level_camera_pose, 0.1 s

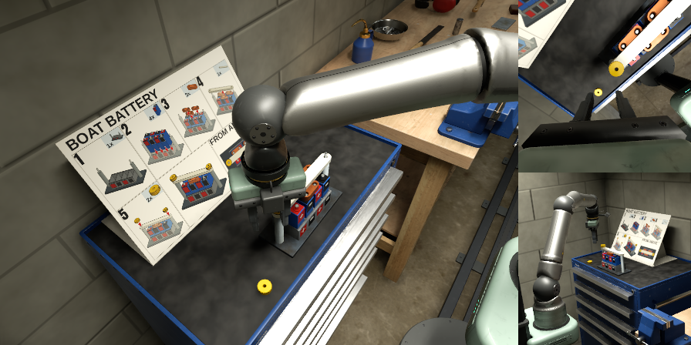R -15 493 357, 0 100 0, 98 0 20, 40. Camera 1603, -5 72 69, 100 7 0
R496623339500600500598500520040

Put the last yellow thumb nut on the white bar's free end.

R495623336500600500583500556040
